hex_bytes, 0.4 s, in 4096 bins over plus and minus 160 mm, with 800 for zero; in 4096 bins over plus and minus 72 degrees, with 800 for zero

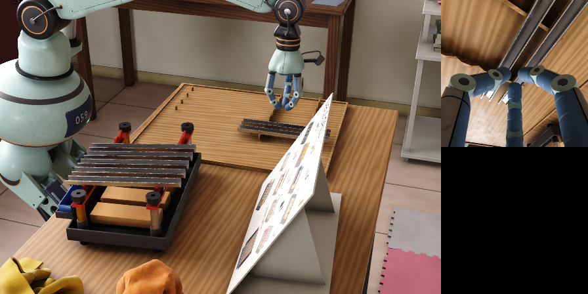R 163 708 1512, -3 100 -9, -29 -10 -95, 11, tips 0 -14 146, 12 7 146, -12 7 146. Base. Camera 1585, 0 48 87, 100 1 0

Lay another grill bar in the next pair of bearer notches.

83E79989F8067FF802EC5800800800800800800800800800800800800
